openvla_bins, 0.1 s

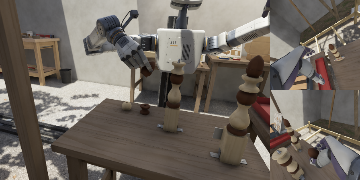R 46 -79 577, 61 73 30, 14 28 -95, 19, tips 15 22 124, 15 68 125, 7 45 62, -10 43 56, -22 42 51. L 445 -242 512, -4 94 35, 8 -35 93, 96, tips 15 12 123, 21 -106 124, 4 -106 125, -13 -107 122, -28 -104 102. Base. Camera 1131, 4 -94 -35

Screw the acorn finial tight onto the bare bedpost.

137 116 128 130 135 116 9 128 128 128 128 128 128 128 128 128 128 128 128 128 128 128 128 128 128 128 128 128 255 128 128 128 128 128 128 128 128 128 128 128 128 128 128 128 128 128 128
